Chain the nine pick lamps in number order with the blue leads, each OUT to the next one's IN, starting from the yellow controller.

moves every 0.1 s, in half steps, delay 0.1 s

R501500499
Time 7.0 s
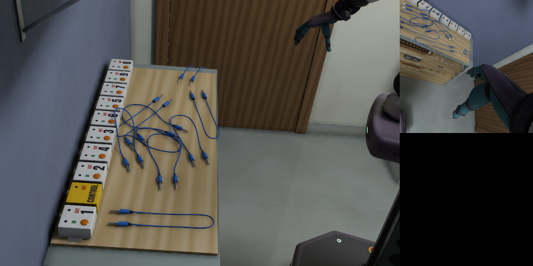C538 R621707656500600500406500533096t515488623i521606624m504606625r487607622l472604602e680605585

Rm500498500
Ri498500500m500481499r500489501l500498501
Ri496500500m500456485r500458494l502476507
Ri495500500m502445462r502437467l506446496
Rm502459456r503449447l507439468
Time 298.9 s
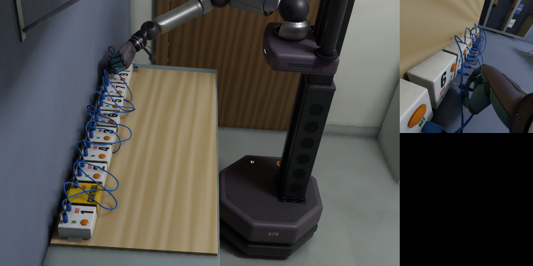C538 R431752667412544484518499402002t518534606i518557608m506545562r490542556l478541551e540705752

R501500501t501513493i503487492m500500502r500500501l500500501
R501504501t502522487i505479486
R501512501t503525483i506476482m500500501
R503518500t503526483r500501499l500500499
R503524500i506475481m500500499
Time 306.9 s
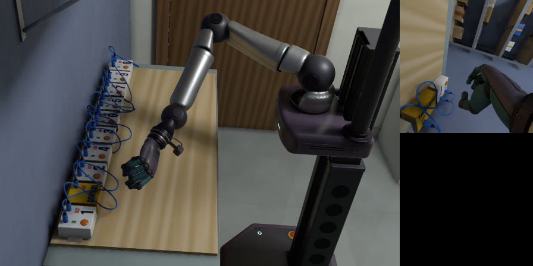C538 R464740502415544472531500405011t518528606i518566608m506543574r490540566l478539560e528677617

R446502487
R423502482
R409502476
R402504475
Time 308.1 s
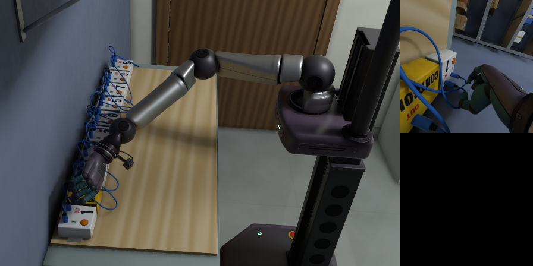C538 R428748492415544472532500405011t518528606i518566608m506543574r490540566l478539560e519700595

R496518502
hold
hold
hold
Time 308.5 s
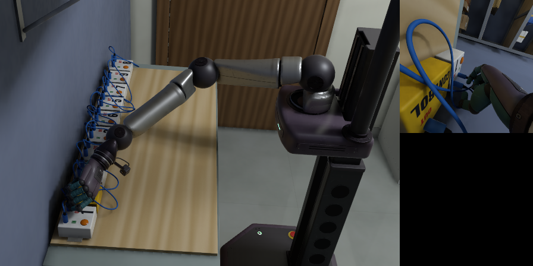C538 R425754492415544472531500405011t518528606i518566608m506543574r490540566l478539560e520705593

hold
Rt499500500
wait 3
R503496503t500505500i500494499
hold
hold
Ri501495500
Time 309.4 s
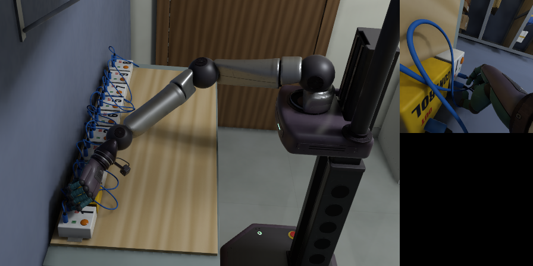C538 R425754492415544472531500405006t517532606i518561608m507543574r490540566l478539560e520705593

hold
Rt501502500i501495500
Rt500503500i500495500
Rt500503500i499500500
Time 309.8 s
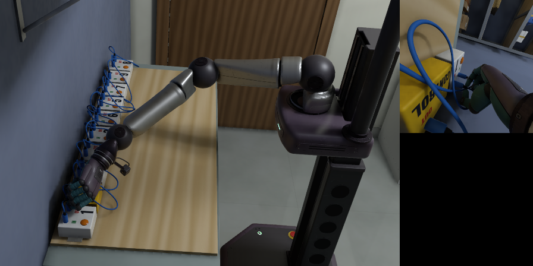C538 R425753492415544472531500405001t517534606i519557608m507543574r490540566l478539560e520705593

Rt500504500i500501500
hold
Rt500504500
Rt501505499
hold
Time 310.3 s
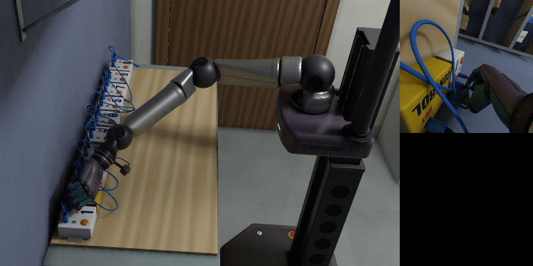C538 R425753492415544472531500405000t517537607i519557608m507543574r490540566l478539560e520705593

R503498500t501506499
Rt501507495i501493496m500500499r500500499l501500499
Rt503516489i503485491m500500497r500500497l501501498
Rt504524481i505477483l501500497
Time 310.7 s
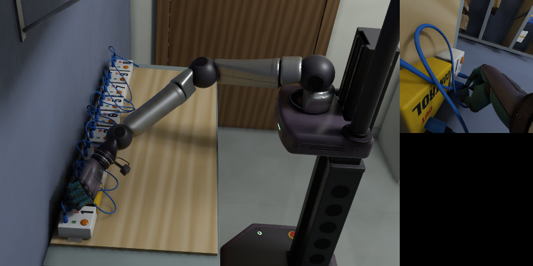C538 R425753492415544472531500405000t517539608i519558608m507543574r490540566l478539560e520705593

Rt505526479i506476482m500500497r500500497l501500497
R504502501m500500497r500500497l501500498
R504508501t505526479m500500497l501500498
R506516503m500500497r500500497l500500498
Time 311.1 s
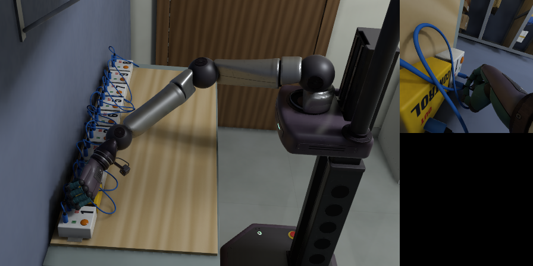C538 R425753492415544472531500405000t517540607i519555607m507543570r490540562l479539556e520705593

R506522503500500500500m500500497l500500498
R506524503m500500497r500501497l500500498
Rm500500497l500501498
Rm500500497r500501498
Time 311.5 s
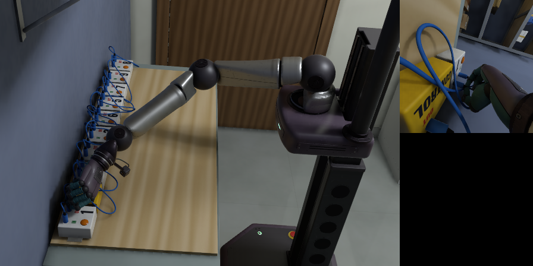C538 R425754492414543472531500405000t516540607i519555607m507543567r490540559l479539554e520706592

Rm500501498r500501498l500501499
Rm500501498l500501499
Rm500501499r500501499
Rt506525480i505477483
R507510501t504516494i502485496m500500502r500500501l500500501
R507502501t501493511i498510513m500499507r500499504l500499503
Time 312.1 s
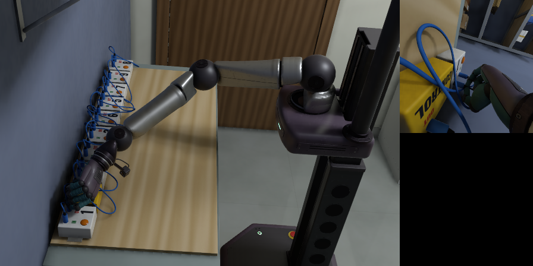C538 R425754492414543472531499405000t516540606i519555607m507545563r490542556l478541551e520706592

R504500501t500469516i496532516m500498508r500498508l501498507
Rt501465513i496534512m499500506
R500494500t500470506i498527504m499500505
R506492500t500485501i499519501r500500502l500500502
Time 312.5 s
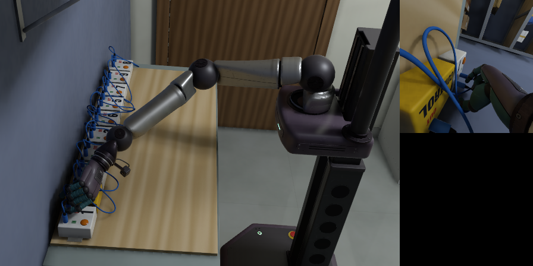C538 R425755493415544472531500405034t516511623i516577623m506543571r490540564l479539558e520706593

R514490497t499492500i498518500r500500502
R528482499t499495500i498519499
R555466503500500497500i498521498
R582450507501498493500i498520497
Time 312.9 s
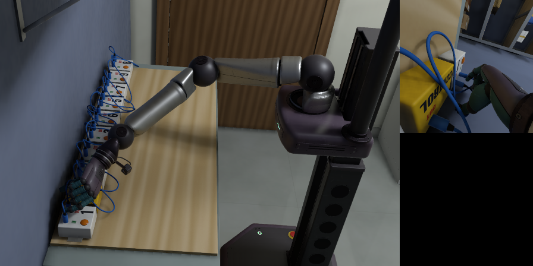C538 R427753494414544472531500405047t515501623i515584625m506543574r490540566l479539559e520704594

R601436511504500484500t500499499i499510498
R612428513507500479500t500501499i500494501
R620422510509500473500i501490501
R625420506511500469500t500502500i501491501
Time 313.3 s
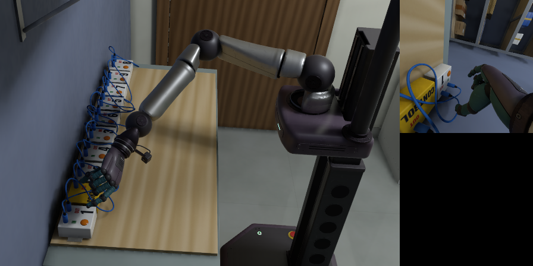C538 R444743494419551473532500405053t515501623i514596623m506543574r490540566l479539559e521685601

R622418503511502469500t500503501
R616422500511502469500t499502501
R596434501509500473500
R574450501508500480500t499501500e546404472
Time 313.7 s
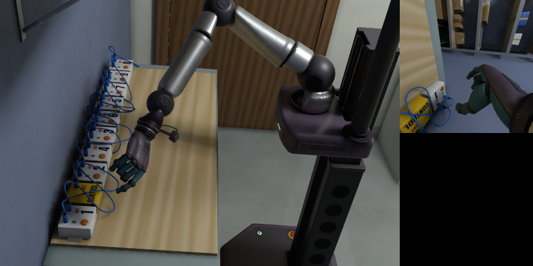C538 R462732494428565476531500405048t515503623i515590624m506543574r490540566l479539559e528654599

R544470500
R523484500503500494500t501500500
hold
hold
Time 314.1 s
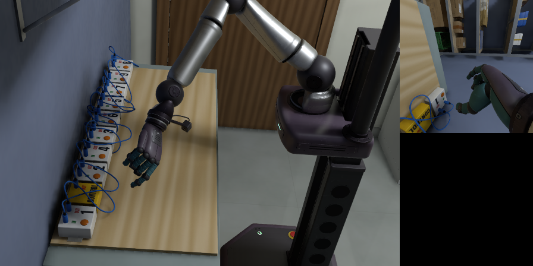C538 R471726494433571478531500405047t514504623i515590624m506543574r490540566l479539559e534642596

hold
hold
hold
hold
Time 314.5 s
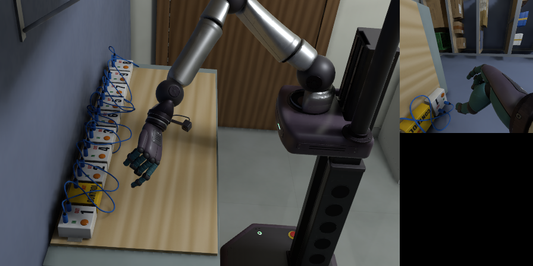C538 R471726494434572479531500405047t515504624i515590624m506543574r490540566l479539559e534641596

hold
hold
hold
hold
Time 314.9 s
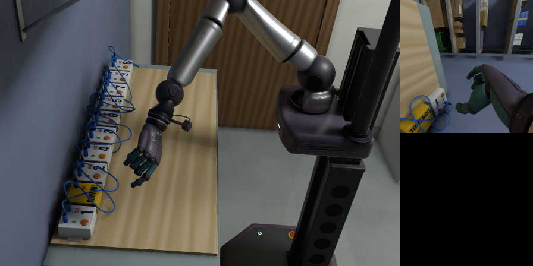C538 R471726494434572479531500405047t515504624i515590624m506543574r490540566l479539559e534641596

done
